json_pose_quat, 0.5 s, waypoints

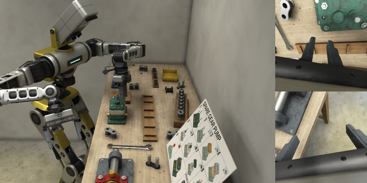R 415 -409 133, 52 -27 -81, -46 -89 0, 110. L 428 1 159, 15 -8 -99, -16 98 -10, 28. Base. Camera 1094 -1014 826, -44 77 -47, 86 51 2
{"right": {"position": [0.415, -0.409, 0.133], "rotation": [0.075, 0.924, -0.225, 0.301], "gripper": 0.110}, "left": {"position": [0.428, 0.001, 0.159], "rotation": [0.071, -0.085, 0.993, -0.045], "gripper": 0.028}, "base": [0.000, 0.000, 0.000]}

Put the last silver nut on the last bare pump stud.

{"right": {"rotation": [0.075, 0.925, -0.225, 0.298]}, "left": {"position": [0.448, -0.002, 0.174], "rotation": [0.089, -0.522, 0.834, -0.155], "gripper": 0.027}, "base": [0.000, 0.000, -0.001]}
